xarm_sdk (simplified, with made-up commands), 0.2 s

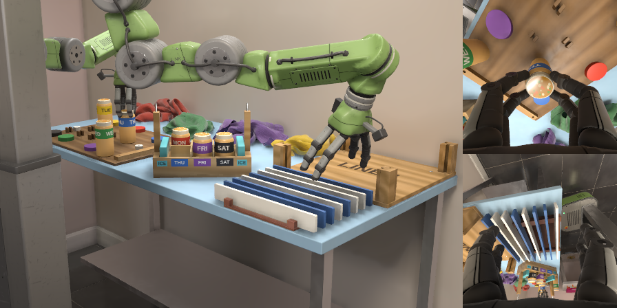R 289 -607 156, 11 33 -94, -95 31 0, 126, tips 18 -74 147, 18 74 147, -18 74 147, -18 -74 147. L 575 295 116, 0 0 -100, 83 55 0, 32, tips 19 23 146, 18 -25 147, -18 -24 147, -18 25 147. Base. Camera -864 -1131 532, 79 55 -27, 57 -82 0
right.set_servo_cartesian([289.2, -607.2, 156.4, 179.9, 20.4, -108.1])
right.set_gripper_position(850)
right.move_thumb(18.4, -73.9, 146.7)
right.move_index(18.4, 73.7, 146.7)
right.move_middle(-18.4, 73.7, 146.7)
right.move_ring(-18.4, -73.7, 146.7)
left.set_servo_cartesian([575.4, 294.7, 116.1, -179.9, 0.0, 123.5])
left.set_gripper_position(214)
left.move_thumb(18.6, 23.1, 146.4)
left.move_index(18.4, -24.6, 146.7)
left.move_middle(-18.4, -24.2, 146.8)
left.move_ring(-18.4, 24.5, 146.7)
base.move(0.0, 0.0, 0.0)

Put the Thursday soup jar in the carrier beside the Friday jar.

right.set_servo_cartesian([289.5, -607.1, 156.4, 179.9, 20.4, -108.1])
right.move_index(18.4, 73.6, 146.7)
right.move_middle(-18.4, 73.6, 146.7)
right.move_ring(-18.4, -73.6, 146.7)
left.set_servo_cartesian([575.3, 294.5, 115.3, -179.9, -0.1, 123.5])
left.set_gripper_position(111)
left.move_thumb(18.7, 12.9, 143.2)
left.move_index(18.4, -9.6, 141.6)
left.move_middle(-18.4, -9.1, 141.7)
left.move_ring(-18.4, 10.6, 141.7)
base.move(0.2, -0.2, 0.0)
